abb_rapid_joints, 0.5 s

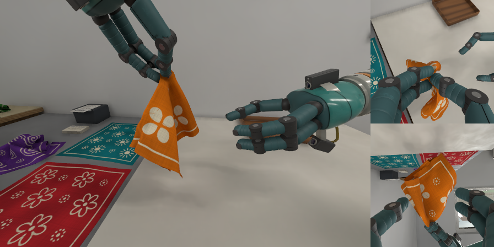R joints 53 64 -52 109 -45 40 18, 416 -51 966, -1 94 -34, -100 -1 0, 66, tips 0 -42 146, 12 41 146, -12 41 147. L joints 143 67 -125 138 -117 35 -5, 421 82 1052, 51 -35 -78, -51 -86 5, 0, tips 0 6 144, 12 -6 146, -12 -7 146. Torso joints 473. Base. Head 8 24. Camera 199 12 1059, 91 13 -41, 14 -99 0
T_ROB_R: MoveAbsJ [52.6,64.3,-51.8,109.3,-44.8,39.8,17.6], vmax, fine, tool0;
T_ROB_R: g_MoveTo 66.5;
T_ROB_R: Set_thumb [0.0,-42.5,145.6];
T_ROB_R: Set_index [11.5,41.1,146.4];
T_ROB_R: Set_middle [-11.5,41.2,146.5];
T_ROB_L: MoveAbsJ [143.2,67.1,-125.3,138.0,-117.3,34.7,-5.0], vmax, fine, tool0;
T_ROB_L: g_MoveTo 0.0;
T_ROB_L: Set_thumb [0.0,5.9,143.8];
T_ROB_L: Set_index [11.5,-6.0,145.6];
T_ROB_L: Set_middle [-11.5,-6.6,145.6];
Set_torso [472.7];
Set_base [0.0,0.0,0.0];
Set_head [7.9,23.9];

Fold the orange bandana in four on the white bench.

T_ROB_R: MoveAbsJ [54.8,65.6,-53.3,110.0,-46.4,39.7,20.3], vmax, fine, tool0;
T_ROB_R: g_MoveTo 69.2;
T_ROB_R: Set_thumb [0.0,-43.9,145.6];
T_ROB_R: Set_index [11.5,42.2,146.4];
T_ROB_R: Set_middle [-11.5,42.3,146.5];
T_ROB_L: MoveAbsJ [137.3,74.9,-123.9,134.2,-101.6,23.6,-44.4], vmax, fine, tool0;
T_ROB_L: Set_thumb [0.0,-3.7,139.5];
T_ROB_L: Set_index [11.5,3.6,141.8];
T_ROB_L: Set_middle [-11.5,1.9,141.8];
Set_base [0.0,-0.2,0.0];
